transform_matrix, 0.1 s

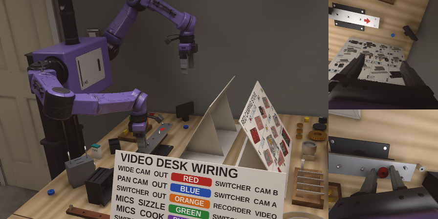R 417 -133 92, 0 0 -100, 31 -95 0, 36. L 520 200 340, 0 0 -100, 0 100 0, 94. Base. Camera 1015 -1233 755, -38 85 -37, 92 38 -8
right matrix: 0.952 0.305 0.003 0.417 0.305 -0.952 0.000 -0.133 0.003 0.000 -1.000 0.092; gripper: 0.036
left matrix: -1.000 0.002 0.000 0.520 0.002 1.000 0.001 0.200 0.000 0.001 -1.000 0.340; gripper: 0.094
base: 0.000 0.000 0.000

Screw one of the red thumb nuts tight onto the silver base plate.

right matrix: 0.555 0.832 0.002 0.417 0.832 -0.555 0.002 -0.133 0.003 0.000 -1.000 0.092
left matrix: -1.000 0.002 0.000 0.520 0.002 1.000 0.001 0.200 0.000 0.001 -1.000 0.341
